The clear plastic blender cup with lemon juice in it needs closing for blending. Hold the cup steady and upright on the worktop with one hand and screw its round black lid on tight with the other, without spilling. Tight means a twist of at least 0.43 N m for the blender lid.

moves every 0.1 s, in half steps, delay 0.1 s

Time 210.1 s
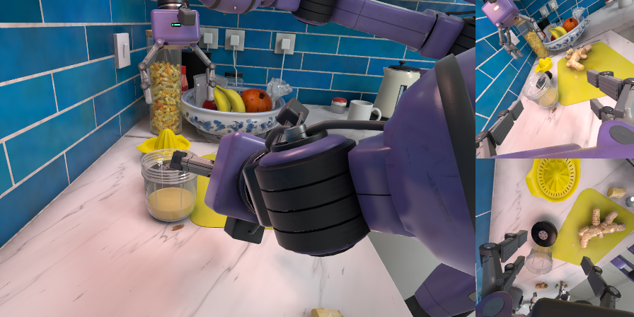C523 R470541414513596477599490514112e543486455 L495554357464532588593522530123e583490270

R473540475499536490500 L457548524534458483500
R479538480500532494500 L467542521531462486500
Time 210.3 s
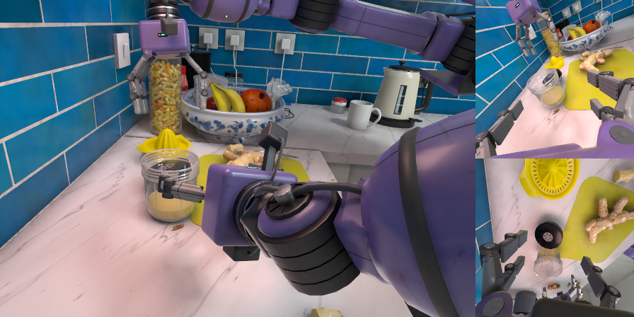C523 R467545411513596475599486501112e542491447 L490559359453525585588511546123e581498270

R482532485499526496500 L476536518524468490500
R486524490499522498500 L484530516518476492500
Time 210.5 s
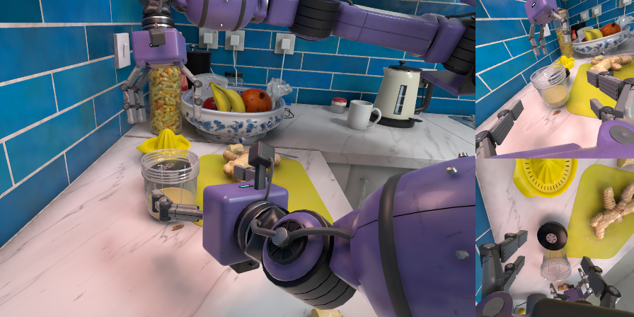C523 R466548410512595473598485491112e541494442 L488563361445520581583504556123e581505270

R491520492500516500500 L490520514513484496500
R494514496500510500500 L492512509
